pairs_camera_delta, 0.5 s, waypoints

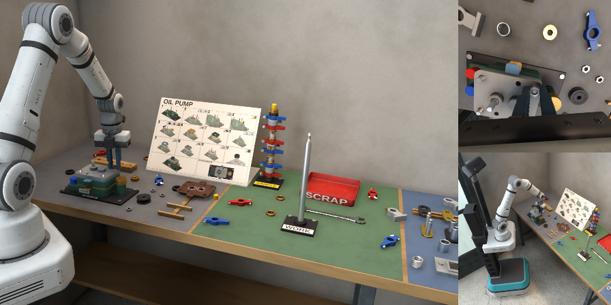R -397 43 1439, -3 93 35, 100 4 -2, 16. Base. Camera 1459, 3 -94 -35

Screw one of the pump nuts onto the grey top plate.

position x=+0 y=-1 z=-1 rotation rx=+0.4 ry=-6.6 rz=-2.0 grip=+15
